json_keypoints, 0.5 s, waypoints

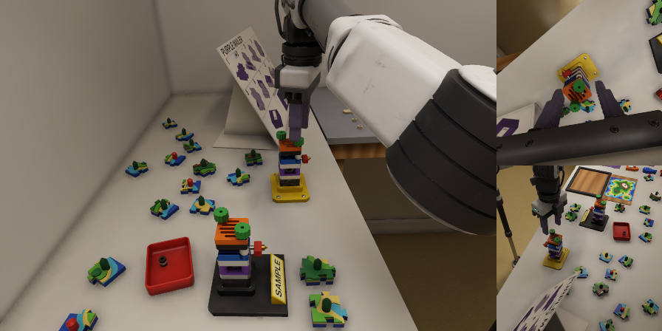R 616 -297 150, 1 -1 -100, 44 90 0, 50. Base. Camera 740 219 386, -4 -86 -51, -100 8 -5
{"arm": {"points": [615.2, -296.1, 270.0, 600.6, -328.6, 150.2, 631.7, -265.9, 149.9]}, "base": [0.0, 0.0, 0.000]}

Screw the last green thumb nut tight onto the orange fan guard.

{"arm": {"points": [592.5, -283.0, 335.2, 577.0, -315.1, 215.4, 608.2, -252.4, 215.0]}, "base": [0.1, 0.0, 0.000]}
